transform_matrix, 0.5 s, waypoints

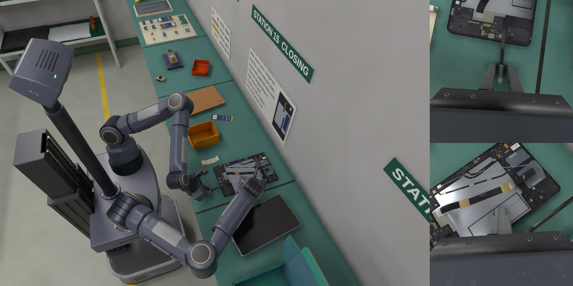R 595 -162 820, 31 52 -80, 85 -52 0, 0. L 388 -143 816, 54 5 -84, 10 -100 0, 22. Base. Camera 248 -677 1897, 19 58 -80, 95 -32 -1
right matrix: 0.413 0.855 0.314 0.595 0.681 -0.519 0.516 -0.162 0.605 0.001 -0.797 0.820; gripper: 0.000
left matrix: 0.836 0.096 0.541 0.388 0.080 -0.995 0.053 -0.143 0.543 -0.001 -0.839 0.816; gripper: 0.022
base: 0.000 0.000 0.000

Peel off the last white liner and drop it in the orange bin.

right matrix: 0.419 0.855 0.305 0.594 0.685 -0.518 0.512 -0.163 0.596 -0.005 -0.803 0.815
left matrix: 0.835 0.097 0.542 0.390 0.081 -0.995 0.054 -0.144 0.545 -0.002 -0.839 0.815; gripper: 0.007
